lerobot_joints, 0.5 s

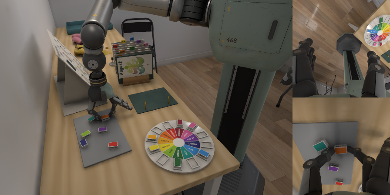R joints 116 63 -129 105 -72 7 -22, 486 -405 28, 1 0 -100, -88 48 -1, 28, tips 0 -25 145, 23 100 132, 0 21 148, -23 103 129. L joints 155 33 -127 113 -75 49 -111, 443 199 319, 0 0 -100, 0 -100 0, 126, tips 0 76 145, 23 -74 147, 0 -74 147, -23 -74 147. Torso joints 646. Base. Camera 886 87 515, -68 -48 -56, -56 83 -3
{"right_j1.pos": 115.7, "right_j2.pos": 62.8, "right_j3.pos": -128.5, "right_j4.pos": 104.8, "right_j5.pos": -71.9, "right_j6.pos": 6.8, "right_j7.pos": -22.1, "right_grip.pos": 22, "right_thumb_x.pos": 0.0, "right_thumb_y.pos": -24.8, "right_thumb_z.pos": 145.2, "right_index_x.pos": 23.0, "right_index_y.pos": 100.0, "right_index_z.pos": 131.6, "right_middle_x.pos": 0.0, "right_middle_y.pos": 20.9, "right_middle_z.pos": 147.6, "right_ring_x.pos": -23.0, "right_ring_y.pos": 102.6, "right_ring_z.pos": 129.2, "left_j1.pos": 155.1, "left_j2.pos": 32.9, "left_j3.pos": -127.2, "left_j4.pos": 113.2, "left_j5.pos": -74.6, "left_j6.pos": 48.9, "left_j7.pos": -110.9, "left_grip.pos": 100, "left_thumb_x.pos": 0.0, "left_thumb_y.pos": 75.7, "left_thumb_z.pos": 144.9, "left_index_x.pos": 23.0, "left_index_y.pos": -74.0, "left_index_z.pos": 146.6, "left_middle_x.pos": 0.0, "left_middle_y.pos": -74.0, "left_middle_z.pos": 146.6, "left_ring_x.pos": -23.0, "left_ring_y.pos": -74.0, "left_ring_z.pos": 146.6, "t1.pos": 645.8, "forward.pos": 0.0, "left.pos": 0.0, "turn_left.pos": 0.0}

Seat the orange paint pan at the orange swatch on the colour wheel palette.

{"right_j1.pos": 116.9, "right_j2.pos": 63.1, "right_j3.pos": -127.8, "right_j4.pos": 105.2, "right_j5.pos": -73.5, "right_j6.pos": 7.6, "right_j7.pos": -21.5, "right_grip.pos": 9, "right_thumb_x.pos": 0.0, "right_thumb_y.pos": -17.7, "right_thumb_z.pos": 142.8, "right_index_x.pos": 23.0, "right_index_y.pos": 91.7, "right_index_z.pos": 138.3, "right_middle_x.pos": 0.0, "right_middle_y.pos": 9.6, "right_middle_z.pos": 143.5, "right_ring_x.pos": -23.0, "right_ring_y.pos": 93.6, "right_ring_z.pos": 137.1, "left_j1.pos": 155.1, "left_j2.pos": 32.9, "left_j3.pos": -127.2, "left_j4.pos": 113.3, "left_j5.pos": -74.6, "left_j6.pos": 48.9, "left_j7.pos": -110.9, "left_grip.pos": 100, "left_thumb_x.pos": 0.0, "left_thumb_y.pos": 75.7, "left_thumb_z.pos": 144.9, "left_index_x.pos": 23.0, "left_index_y.pos": -74.0, "left_index_z.pos": 146.6, "left_middle_x.pos": 0.0, "left_middle_y.pos": -74.0, "left_middle_z.pos": 146.6, "left_ring_x.pos": -23.0, "left_ring_y.pos": -74.0, "left_ring_z.pos": 146.6, "t1.pos": 645.8, "forward.pos": 0.0, "left.pos": 0.1, "turn_left.pos": 0.0}
